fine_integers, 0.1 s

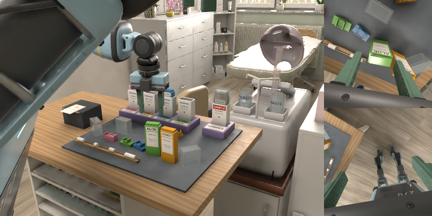R 431 32 506, 0 0 -100, 0 -100 0, 110. L 396 442 161, 0 1 -100, 88 -47 0, 55. Base. Camera 288 -479 534, 14 92 -37, 99 -17 -4
43092,3200,50623,-31415,8,-26,11000,39555,44179,16125,-26913,-16110,-107,5468,0,0,0

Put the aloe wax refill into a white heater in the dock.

43089,3250,50613,-31412,9,-23,11000,39562,42632,14926,-26845,-16282,-66,5468,-2,3,2
